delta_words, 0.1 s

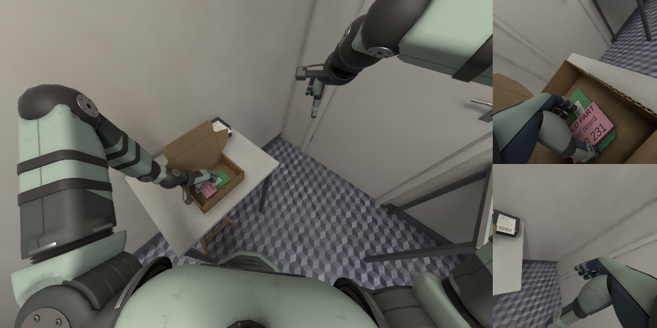R 179 281 391, 0 100 0, 10 0 100, 81, tips 13 -10 103, 18 89 104, 3 90 105, -11 90 102. L -172 643 316, -1 100 -1, -71 -1 -70, 68, tips 12 0 105, 18 -79 105, 3 -83 105, -10 -79 102. Base. Head 6 56. Camera 686, 0 83 56, 100 0 0

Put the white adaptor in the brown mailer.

R up 1 near 1 tipaway 0 L right 8 up 37 near 1 tipaway 0 close 2t500500500i500500500m500504500r500500500 B500500500
